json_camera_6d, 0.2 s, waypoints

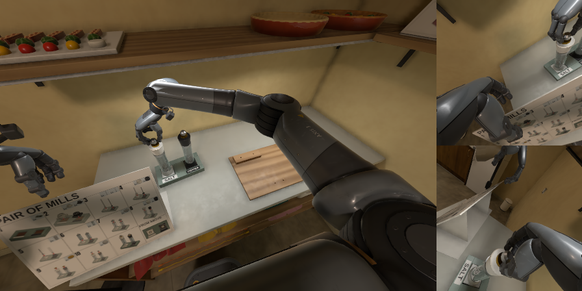R -267 -22 597, -1 68 74, -97 18 -18, 25, tips 17 26 124, 25 68 125, 6 67 125, -13 40 67. L -448 98 385, 18 86 48, 50 34 -80, 59, tips 17 -9 124, 27 -85 125, 6 -85 125, -16 -85 121. Base. Head -16 47. Camera 684, 0 -68 -73
{"right": {"position": [-0.267, -0.022, 0.597], "rotation": [0.253, 0.714, -0.653, -0.968, 0.181, -0.177], "gripper": 0.025, "thumb": [0.017, 0.026, 0.124], "index": [0.025, 0.068, 0.125], "middle": [0.006, 0.067, 0.125], "ring": [-0.013, 0.040, 0.067]}, "left": {"position": [-0.448, 0.098, 0.385], "rotation": [0.849, -0.379, 0.368, 0.498, 0.343, -0.796], "gripper": 0.059, "thumb": [0.017, -0.009, 0.124], "index": [0.027, -0.085, 0.125], "middle": [0.006, -0.085, 0.125], "ring": [-0.016, -0.085, 0.121]}, "base": [0.000, 0.000, 0.000], "head": [-0.280, 0.820]}

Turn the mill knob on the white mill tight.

{"right": {"position": [-0.266, -0.023, 0.596], "rotation": [0.276, 0.709, -0.649, -0.961, 0.198, -0.192], "gripper": 0.018, "thumb": [0.017, 0.027, 0.124], "index": [0.024, 0.062, 0.125], "middle": [0.006, 0.062, 0.125], "ring": [-0.013, 0.040, 0.067]}, "left": {"position": [-0.447, 0.098, 0.383], "rotation": [0.849, -0.379, 0.368, 0.499, 0.344, -0.796], "gripper": 0.060, "thumb": [0.017, -0.009, 0.124], "index": [0.027, -0.085, 0.125], "middle": [0.006, -0.085, 0.125], "ring": [-0.016, -0.085, 0.121]}, "base": [0.000, 0.000, 0.000], "head": [-0.279, 0.820]}
